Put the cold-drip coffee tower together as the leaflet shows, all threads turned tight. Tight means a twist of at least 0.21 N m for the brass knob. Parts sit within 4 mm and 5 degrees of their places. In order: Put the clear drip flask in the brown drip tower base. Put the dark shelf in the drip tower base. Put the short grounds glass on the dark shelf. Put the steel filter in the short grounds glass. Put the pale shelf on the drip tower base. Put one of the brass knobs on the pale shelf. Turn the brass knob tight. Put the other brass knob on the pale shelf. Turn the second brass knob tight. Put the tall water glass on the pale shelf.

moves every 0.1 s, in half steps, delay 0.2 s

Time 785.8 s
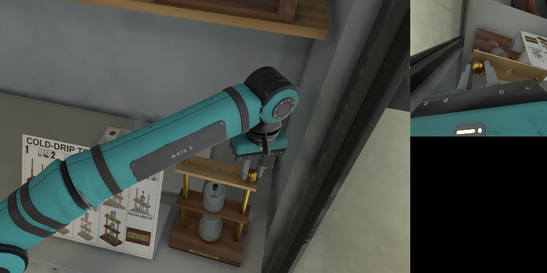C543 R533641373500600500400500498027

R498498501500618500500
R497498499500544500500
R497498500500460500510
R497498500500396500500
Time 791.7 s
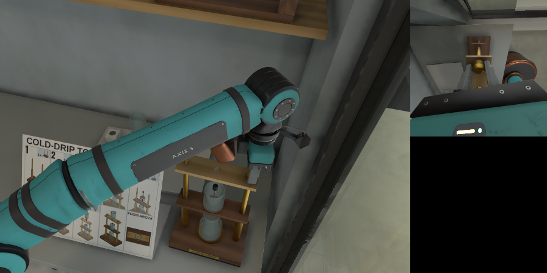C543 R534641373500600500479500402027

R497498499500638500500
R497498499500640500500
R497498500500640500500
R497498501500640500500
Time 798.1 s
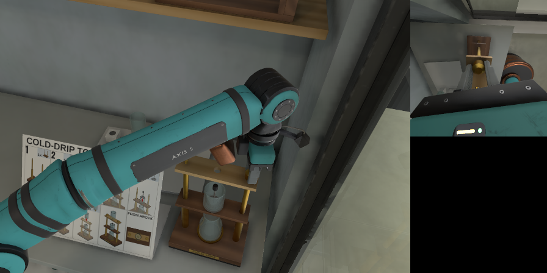C543 R533641373500600500500500400027

R498496498500626500500
R498496498500636500500
R497496499500640500500
R497496499500640500500
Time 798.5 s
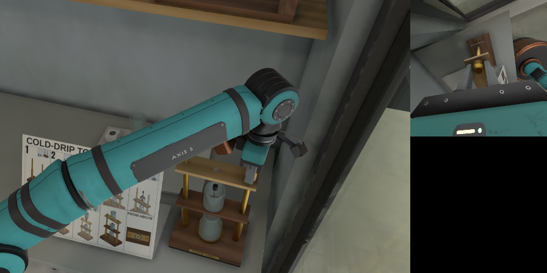C543 R533641373500600500444500417027

R497496500500640500500
R498496499500640500500
R498496499500640500500
R498496500500640500500
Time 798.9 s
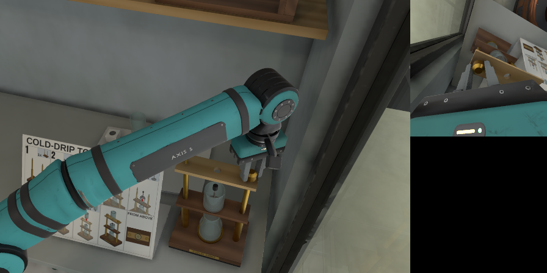C543 R533642373500600500401500484027

R498496500500640500500
R498496499500624500500
R497496499500550500500
R497496500500462500510
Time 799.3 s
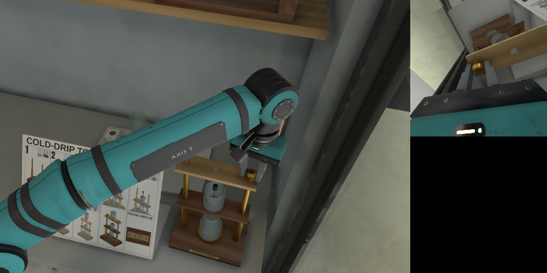C543 R533642373500600500420500559027

R497496500500398500500
R497498500500370500500
R497498499500362500500
R498496499500360500500
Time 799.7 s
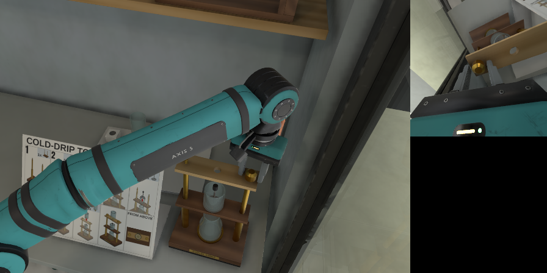C543 R533642373500600500404500527037

R498496498500360500500
R498496498500360500500
R496498499500360500500
R497498498500360500500
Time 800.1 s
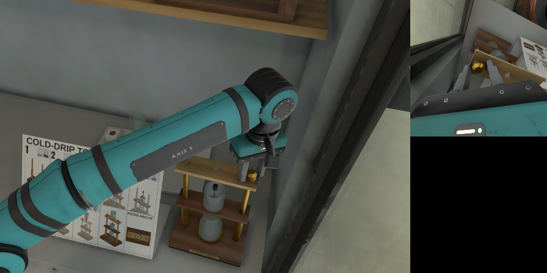C543 R534641373500600500414500449037

R496496499500360500500
R497496500500368500500
R497496499500406500500
R498498498500448500500
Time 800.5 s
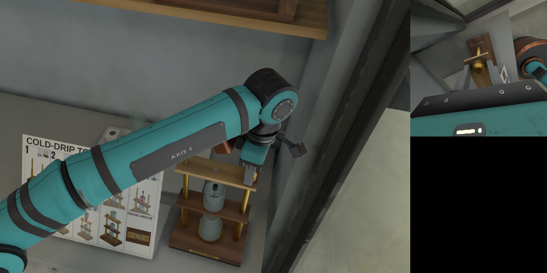C543 R533641373500600500478500403037

hold
R498498498500496500481
hold
hold
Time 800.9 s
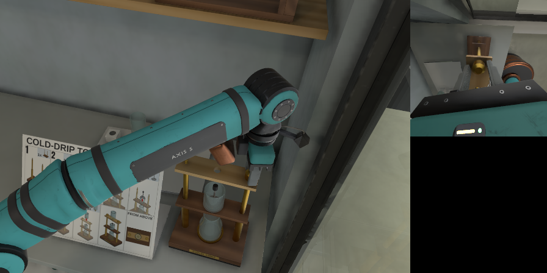C543 R533642373500600500500500400036

hold
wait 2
R498496500500546500500
R498496500500590500500
R498496498500626500500
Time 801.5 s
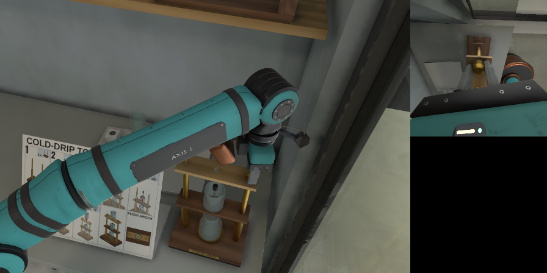C543 R533642373500600500499500400027

R498496498500636500500
R497496499500640500500
R497496499500640500500
R497496500500640500500
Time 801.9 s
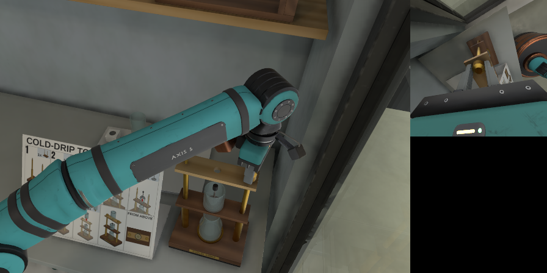C543 R533642373500600500436500423027

R498496499500640500500
R498496499500640500500
R498496500500640500500
R498496500500640500500
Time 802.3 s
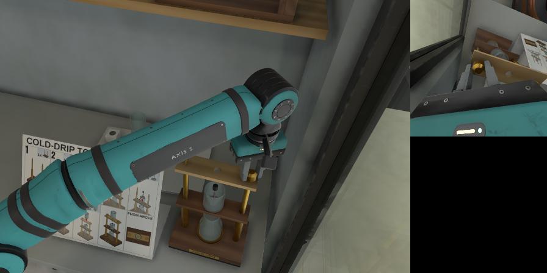C543 R533642373500600500400500494027

R498496499500626500500
R497496499500550500500
R497496500502464499510
R497496500502398499500
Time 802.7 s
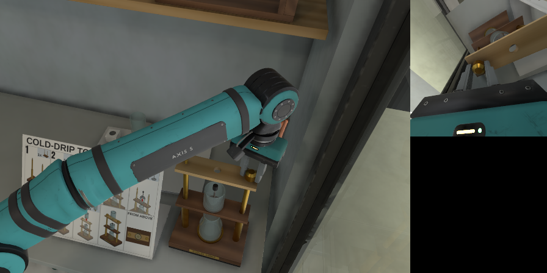C543 R533642373500600500424500565027

R497496500500368500500
R497496499500360500500
R498498499500360500500
R498498498500360500500
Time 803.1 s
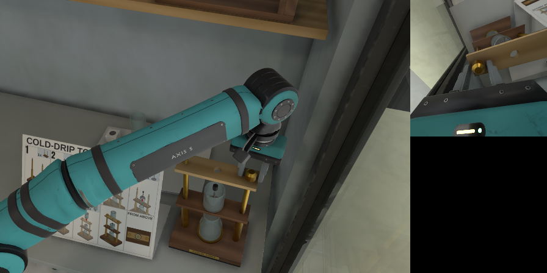C543 R533642373500600500401500517037

R498496498500360500500
R496496499500360500500
R497496498500360500500
R496498499500360500500
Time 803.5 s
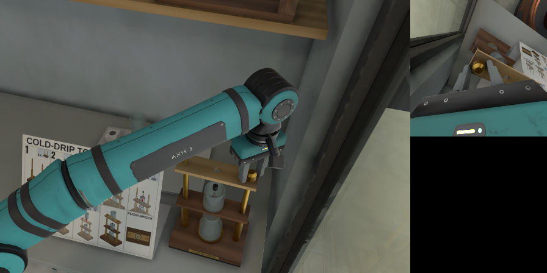C543 R534642373500600500420500440037

R497498500500368500500
R497498499500406500500
R498496498500450500500
R498496498
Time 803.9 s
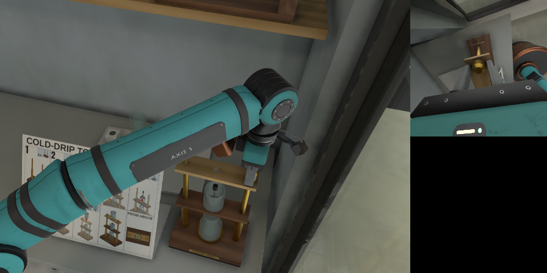C543 R533642373500600500486500401037

R498496498500496500481
hold
hold
hold
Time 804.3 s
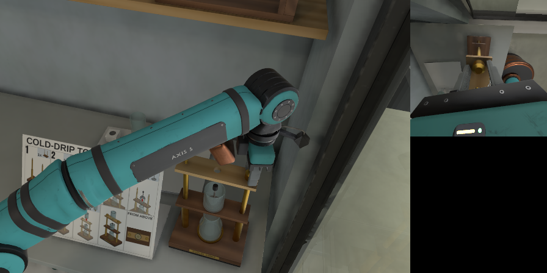C543 R534642373500600500500500400028

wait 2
R496496500500546500500
R496498500500590500500
R498498498500626500500
R498498498500636500500
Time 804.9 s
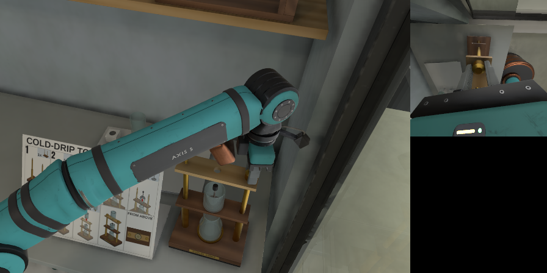C543 R534642373500600500488500401027

R497498499500638500500
R497498499500638500500
R497498500500640500500
R497498501500640500500
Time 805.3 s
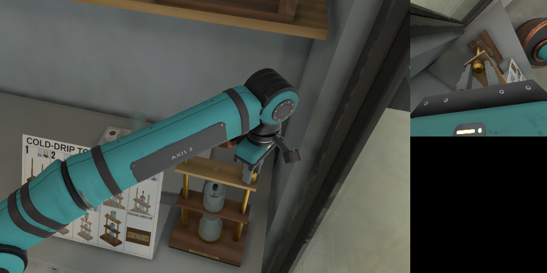C543 R534642373500600500422500438027

R498498499500640500500
R498498500500640500500
R498498500500640500500
R498498500500624500500
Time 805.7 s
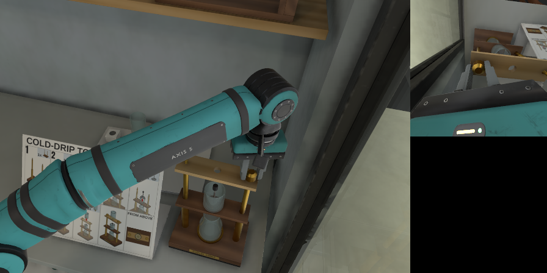C543 R533642373500600500401500514027

R497498499500550500500
R497498500500462500510
R497498500502398499500
R497496500502370499500
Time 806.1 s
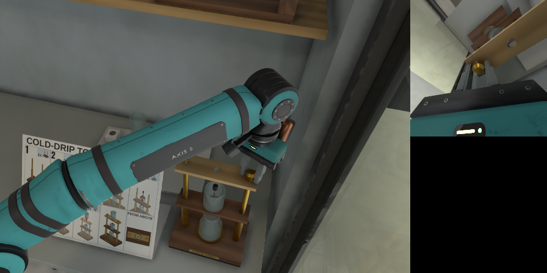C543 R533642373500600500423500564030

R496494497500362500500
R498496499500360500500
R498498498500360500500
R498498498500360500500
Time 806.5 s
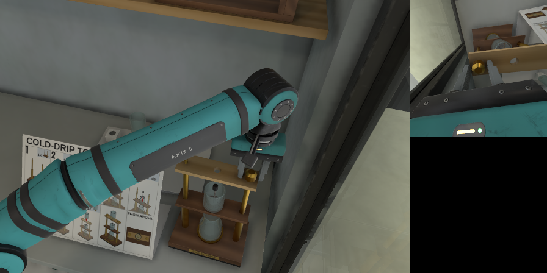C543 R533642373500600500400500497037

R497496497500360500500
R498496499500360500500
R497496500500360500500
R497496500500368500500
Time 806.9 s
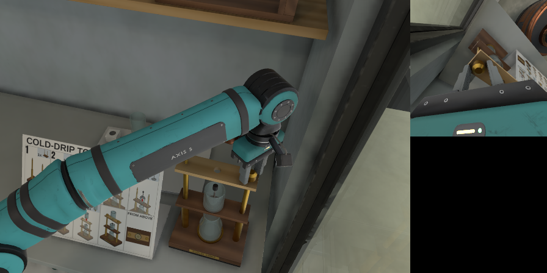C543 R534642373500600500434500425037

R497496499500406500500
R498496498500448500500
R498498498
R496498498500496500481
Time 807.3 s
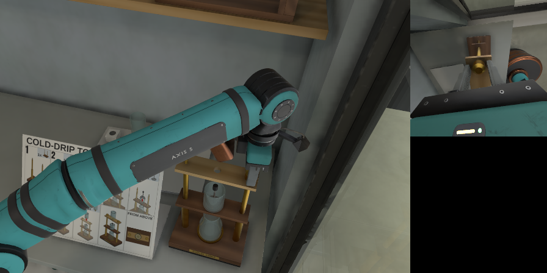C543 R534642373500600500496500400037

hold
hold
hold
hold
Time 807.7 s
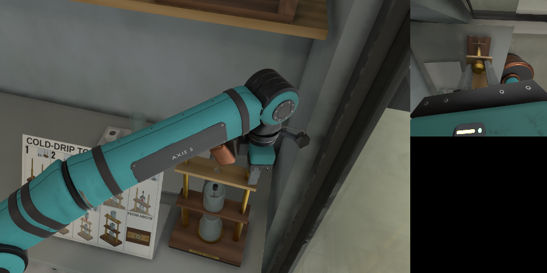C543 R534642373500600500500500400027

hold
R496496498500546500500
R496496498500590500500
R496496498500626500500
R496496499500636500500
R497498499500640500500
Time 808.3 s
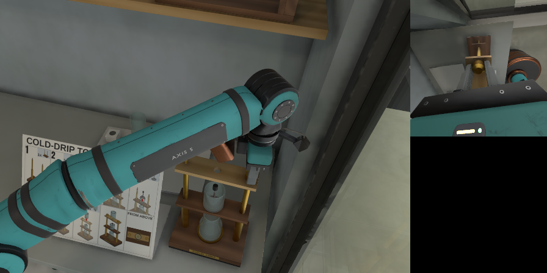C543 R534642373500600500471500404027

R497498499500640500500
R497498500500640500500
R497498501500640500500
R497498501500640500500
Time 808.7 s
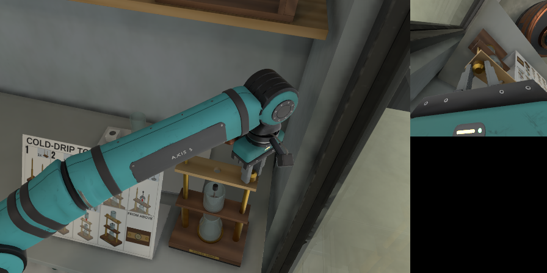C543 R534642373500600500410500455027

R498498500500638500500
R498498500500638500500
R498498500500624500500
R498496501500550500500
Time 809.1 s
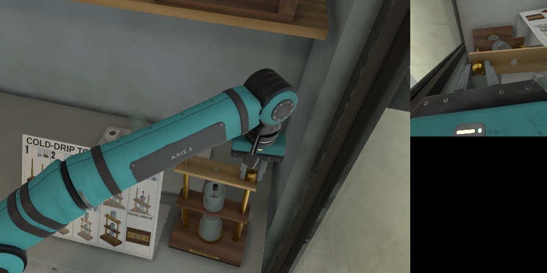C543 R533642373500600500406500534027

R498496501502464499510
R497496500502398499500
R497496500500368500500
R496496497500360500500
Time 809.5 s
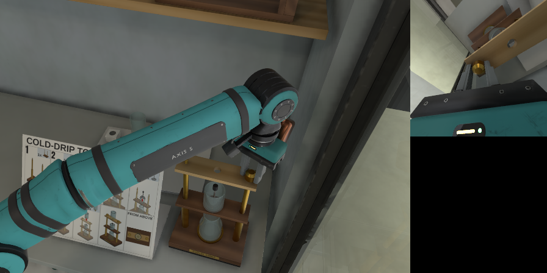C543 R533642373500600500416500554037

R498496499500360500500
R498496498500360500500
R498496498500360500500
R498496499500360500500
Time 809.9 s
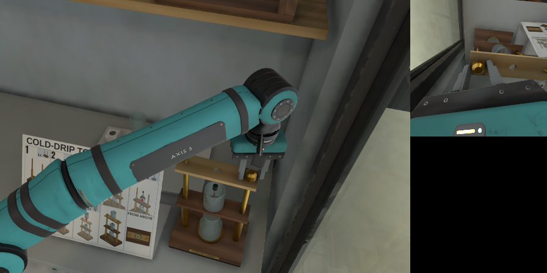C543 R533642373500600500403500477037

R498496499500360500500
R496496499500360500500
R496496498500368500500
R497496497500406500500
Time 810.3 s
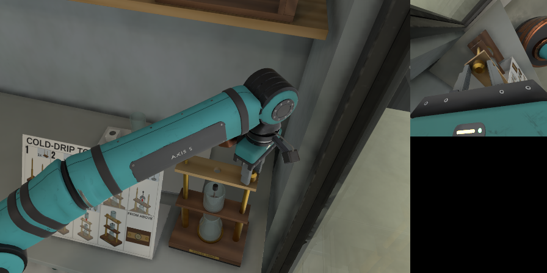C543 R534642373500600500450500413037

R498496498
R498496498498482500500
R498496500498496500481
hold
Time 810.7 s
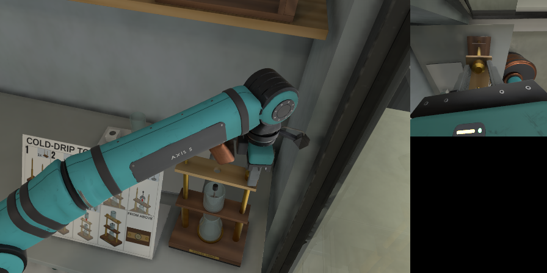C543 R534642373500600501499501400037

hold
hold
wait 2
R498498498500546500500
R498498498500590500500
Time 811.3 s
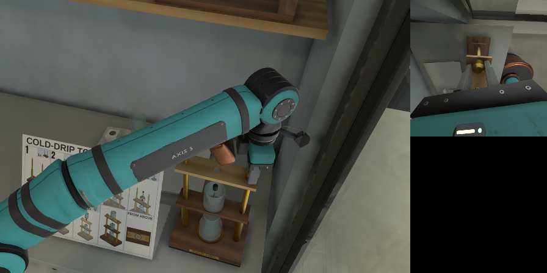C543 R534641373500600500500500400027

R498498498500626500500
R498500498500636500500
R497500499500638500500
R497500499500640500500
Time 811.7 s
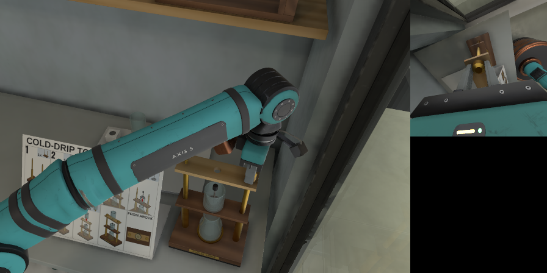C543 R534642373500600500444500417027

R497500500500640500500
R497502501500640500500
R498502499500640500500
R498502500500640500500
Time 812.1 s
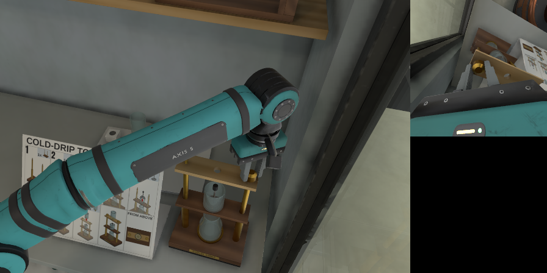C543 R533642373500600500401500484027

R498502500500642498500
R498502499500634498500
R497502499500596500500
R496500498500552500500
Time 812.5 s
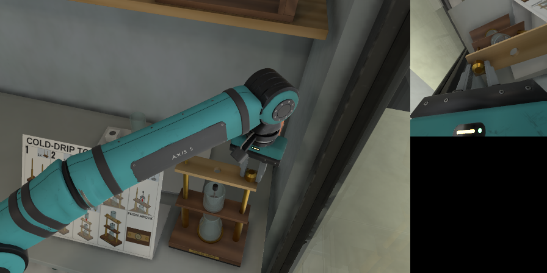C543 R534642373500600500420500560028

hold
hold
hold
hold
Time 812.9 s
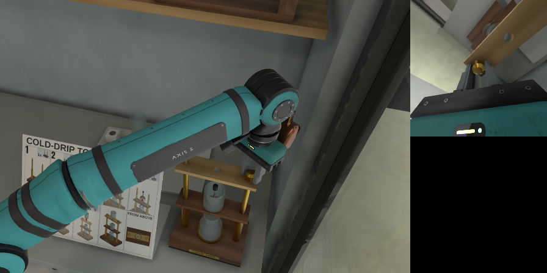C543 R534642373500600500435500576027

R498500499500500500519
hold
hold
R496496499
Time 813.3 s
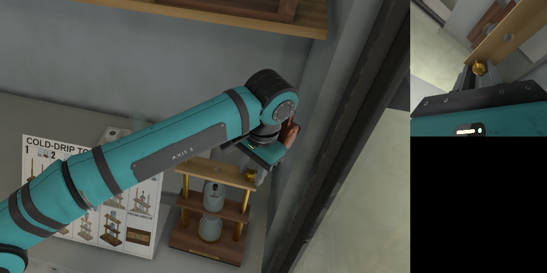C543 R534642373500600500435500576046

hold
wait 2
R496474499
R489450504500502497500
R465432520501504493500
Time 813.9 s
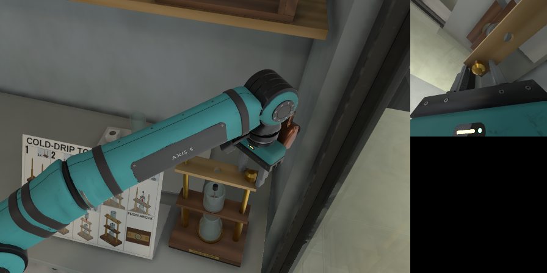C543 R533642373500600500435500576046

R434434541501508490506
R406450560502510486500
R392470569501512483500
R385490572502512481500
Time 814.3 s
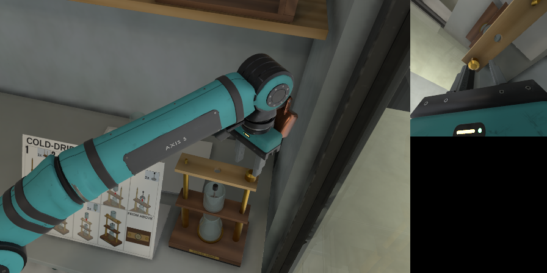C543 R527633377503600500438502578052

R383502575503512480500
R384514571505514479500
R384522573505514479500
R384530570504514479500
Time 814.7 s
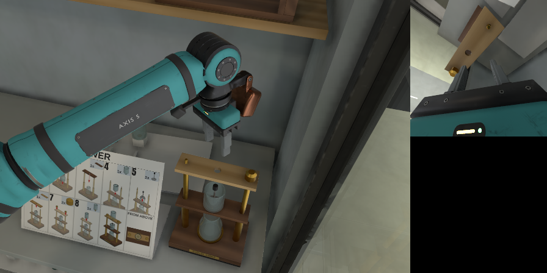C543 R509631390514599500444508582052

R387538568505514477500
R388546566506514478500
R390550565507514479500
R392556563508514480500
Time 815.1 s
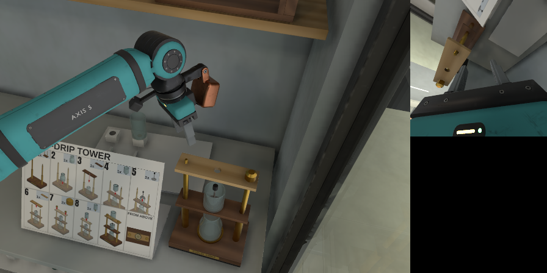C543 R490637402527596500453513587052

R393560563508512479500
R394564561507512479500
R395566561507512479500
R395566561509514478500
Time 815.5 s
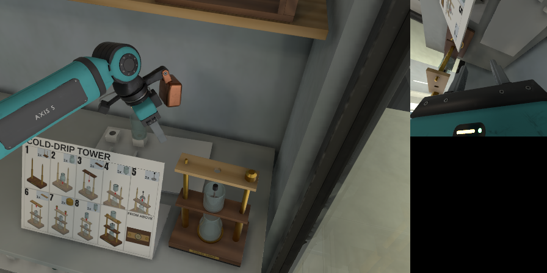C543 R472647413539592501462515591052

R394564560510512478500
R394564560510512478500
R395564559511512480500
R397566559510512480500
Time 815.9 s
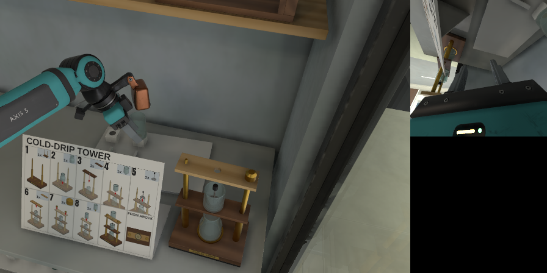C543 R455658423551586502471515594052

R397566559510512480500
R397568559511512480500
R399570559511512478500
R401574558513512478500
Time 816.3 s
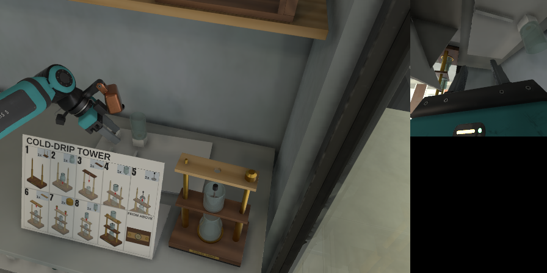C543 R438670433561579502480513597052

R403578554512510478500
R407582551514510476500
R416592543515512476500
R434602533515512476500
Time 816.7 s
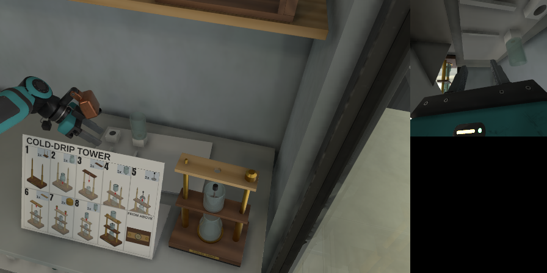C543 R421683443571570503488508599052

R454608520514510479500
R475594508509506485500
R488572501
R496540498
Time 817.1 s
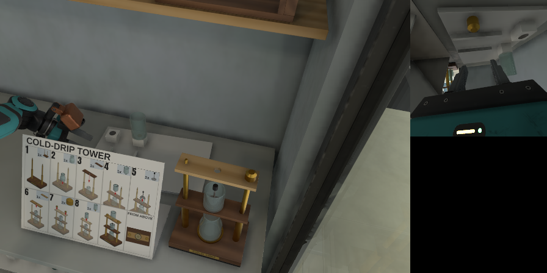C543 R410700449581559503495501600052

R500518498
hold
hold
hold
